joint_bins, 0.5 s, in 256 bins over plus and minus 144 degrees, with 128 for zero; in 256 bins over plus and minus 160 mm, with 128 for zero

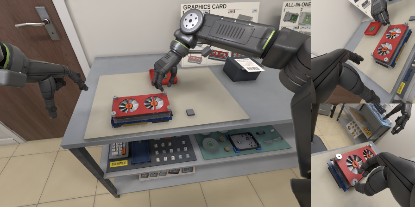R joints 108 35 -101 80 140 -79 -71, 510 -98 91, 0 0 -100, -37 93 0, 21, tips 13 23 104, 20 56 105, 5 57 104, -8 34 55, -18 33 50. L joints 148 62 -116 132 101 -65 46, 398 161 164, 0 -1 -100, -91 42 0, 81, tips 13 11 103, 20 -89 104, 5 -90 105, -8 -34 55, -18 -32 50. Torso joints 534. Base. Camera 134 -11 387, 70 -10 -71, -14 -99 0

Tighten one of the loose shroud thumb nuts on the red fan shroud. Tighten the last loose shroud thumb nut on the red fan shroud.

126 128 128 129 127 130 127 26 129 132 128 127 125 127 128 126 128 128 128 128 128 128 128 128 128 128 128 128 128 128 255 128 128 128 128 128 128 128 128 128 128 128 128 128 128 128 128 128 128 128
